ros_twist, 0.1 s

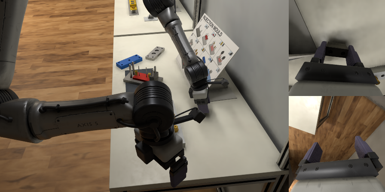R 308 -429 275, 9 4 -100, 71 -70 3, 94. L 468 67 37, 29 -5 -96, -16 -99 0, 56. Base. Camera 327 -777 738, -11 78 -61, 99 11 -4

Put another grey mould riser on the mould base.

right_twist: {linear: {x: 0.000, y: 0.000, z: 0.000}, angular: {x: 0.00, y: 0.00, z: 0.00}}
right_gripper: {position: 0.094}
left_twist: {linear: {x: -0.014, y: 0.002, z: 0.130}, angular: {x: 0.00, y: 0.00, z: 0.00}}
left_gripper: {position: 0.046}
cmd_vel: {linear: {x: 0.000, y: 0.000}, angular: {z: 0.00}}
